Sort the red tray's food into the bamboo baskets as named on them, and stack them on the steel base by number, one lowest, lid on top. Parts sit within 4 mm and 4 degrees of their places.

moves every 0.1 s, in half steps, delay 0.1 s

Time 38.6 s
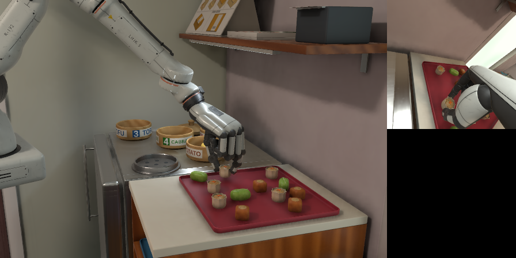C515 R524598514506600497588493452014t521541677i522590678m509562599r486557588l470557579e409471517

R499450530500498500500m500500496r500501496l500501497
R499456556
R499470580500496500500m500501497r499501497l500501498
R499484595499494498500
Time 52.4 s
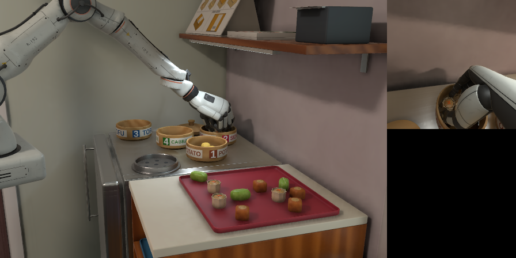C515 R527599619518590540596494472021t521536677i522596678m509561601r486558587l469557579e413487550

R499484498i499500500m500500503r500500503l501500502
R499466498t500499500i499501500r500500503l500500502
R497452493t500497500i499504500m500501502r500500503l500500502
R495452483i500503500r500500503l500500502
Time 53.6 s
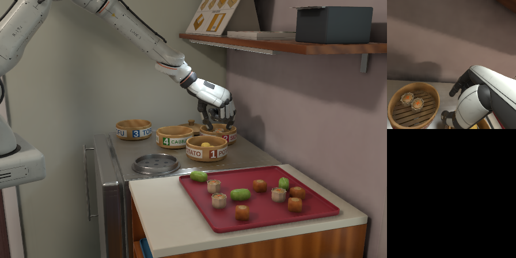C515 R524587585514597522597490480026t521533677i522600678m509562605r486557594l469555584e405473535

R489498397475494503500
R490500399475492503500
R490498399474492504500
R488498399474494504500
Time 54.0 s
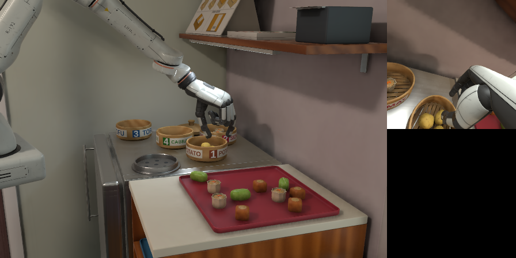C515 R521587561512599504599489488026t521533677i522600678m509562605r486557594l469555585e402469528

R488498399475494503500
R488500397475494503500
R488500399475494503500
R488500399475492501500
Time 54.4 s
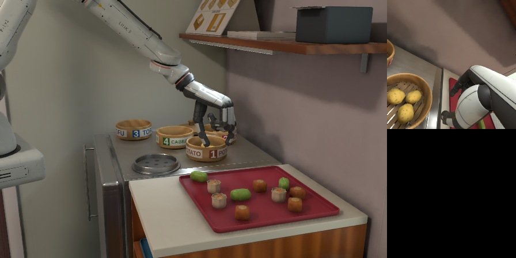C515 R519587538510599486599490494026t521533677i522600678m509562605r486557594l469555585e399466522

R488498399475492501500
R488500397475494503500
R489502401475494503500
R488504404475494503500
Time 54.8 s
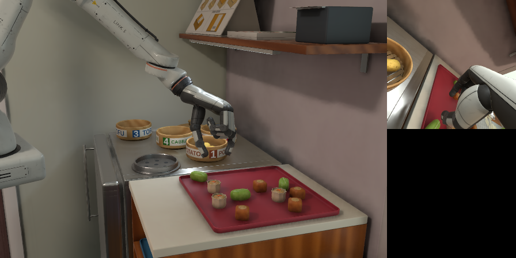C515 R517588515509595469600491502026t521533677i522600678m509562605r486557594l469555585e398465517

R490508414479496502500
R490514426487498501500
R493520449494498500500
R495520470496498500500
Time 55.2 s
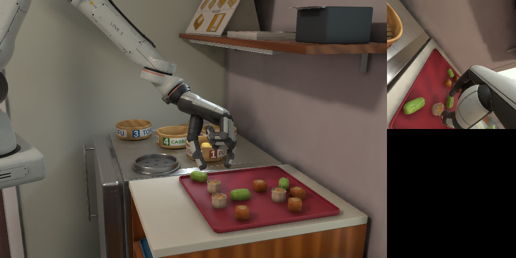C515 R515590496509590458600493506026t521533677i522600678m509562605r486557594l469555585e398465513

R497514486
hold
hold
hold
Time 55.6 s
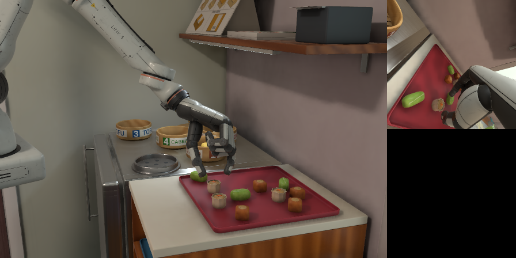C515 R515593493509590457600493507026t521533677i522600678m509562605r486557594l469555585e400466512

hold
hold
R496498501
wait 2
R496518501
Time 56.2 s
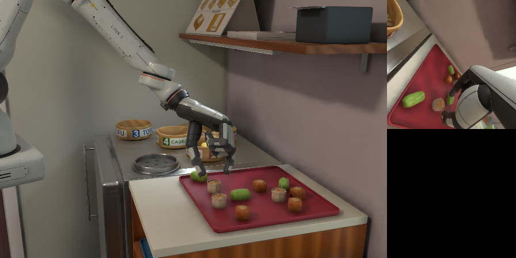C515 R515592494509590457600493507026t521533677i522600678m509562605r486557594l469555585e400466512

R494536502
R494540500
R496530501t500503500i499497500
R498518501t500505500i499494500
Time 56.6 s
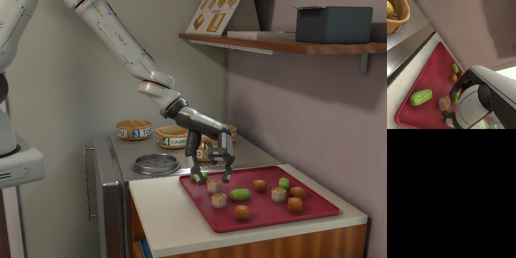C515 R514599494509590457600493507026t521533677i522600678m509562605r486557594l469555585e403468512

R498508501t500505500i500494500
R497502499t500504500i500493500
Rt500504500i501493500
Rt500504500i500493500
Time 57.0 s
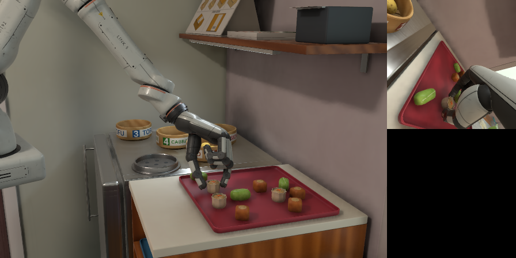C515 R514602494509590457599493507017t521539677i521593679m509562605r486557594l469555585e405469512

Rt500501500i500497499
Rt500504499i500494498m500500498r500500498l501501498
Rt500506498i501493498m500499495r500500496l501501496
R500494500t501508498i501493498m500500495r500500496
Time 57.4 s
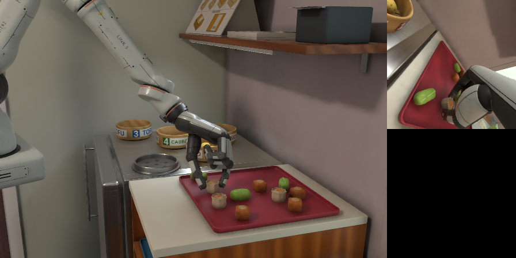C515 R514602494509590457599493507016t521539677i521590678m509562604r486557593l470556583e405469512

R500478500m500500495r500500496l501501496
R498462501m500500495r500500496l501501497
R499454509t500507499i501494499r500500496l500501497
R504454522m500500496r499501496l500501497
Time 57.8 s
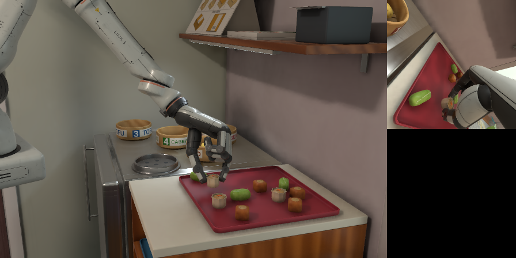C515 R514596494509590457600493507015t522540676i522589678m509562597r486557588l470557579e403467512

R515462548501494504500m500500496r499501496l500501497
R521474569503486507500
R523482579504478509500m500501497r500501497l500501498
R519488576504476509500
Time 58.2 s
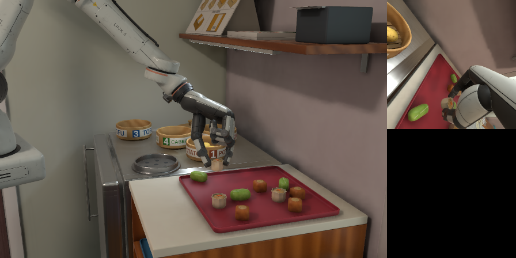C515 R517589506509591459599497514014t521540677i522590678m510562593r486558583l469558575e400466514

R517488575506474510500
R515490571506476510500r500502499
R512492568507476508500
R510496569508476510500
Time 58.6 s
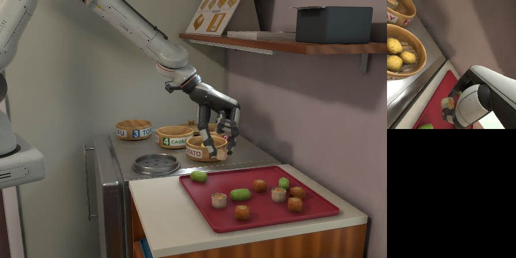C515 R521588523509592463595504532015t521540677i522590678m510563592r486559581l469559574e402467517

R512494573506474510500
R511494577506474510500
R508494587506472504500
R508494596507468497500
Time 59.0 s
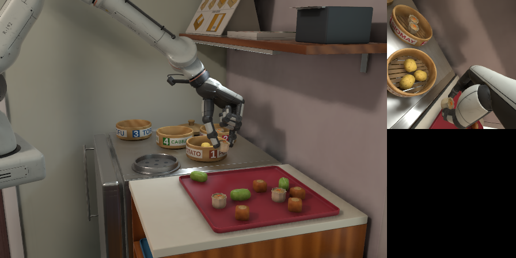C515 R524587540508594468586509550015t521540677i522590678m510563592r486560581l469559574e405470520

R507494598508466493500
R507494598508466488500
R508496596507466486500
R508498596506466487500
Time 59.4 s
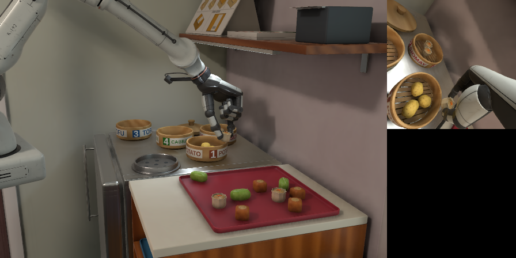C515 R527586563522595476570502571015t521540677i522590678m510563592r486560581l469559574e407472525

R507496594506468487500
R507494594507468486500
R507496594507466486500
R508496598507466486500
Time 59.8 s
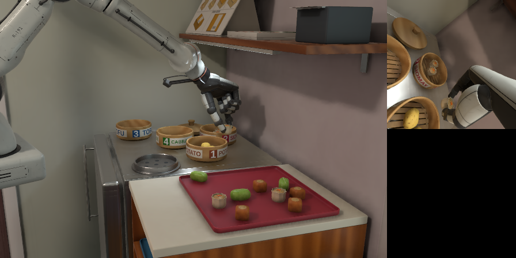C515 R529585584536592486551494586015t521540677i522590678m510563592r486560581l469559574e410475530

R508500596506470489500
R509502589507474491500
R507508572506482493500
R503518552503492497500
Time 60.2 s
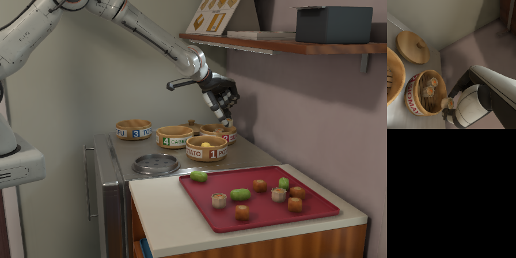C515 R532585605545589497530487594015t521540677i522590678m510563592r486560581l469559574e414480536

R500532528
R500546506
R500546500
R498538501t501506499i501494499
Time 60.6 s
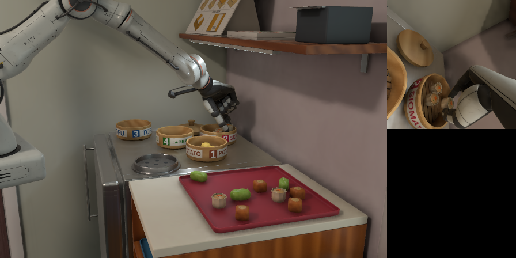C515 R532593611545589499529487595015t521540677i522590678m510563592r486560581l469559574e418486540

R496526501t500502499i500498499
R496518500t500499500i500501500
R496508500t500499500
Rt500498500i500502500
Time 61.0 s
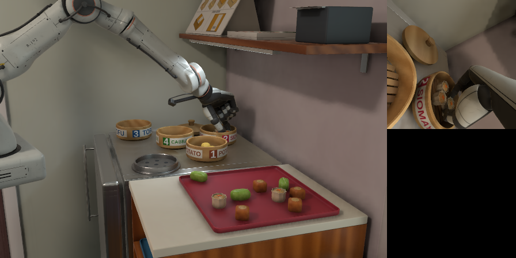C515 R532599611546589499529486595017t522539677i522591679m510563592r486560581l469559574e420489541

Rt500498500i500502500
Rt500496500i500505500m500500501r500500501l500500501
Rt500497500m500500503r500499503l501498505
Rt500499500m500496506r500496505l500499505
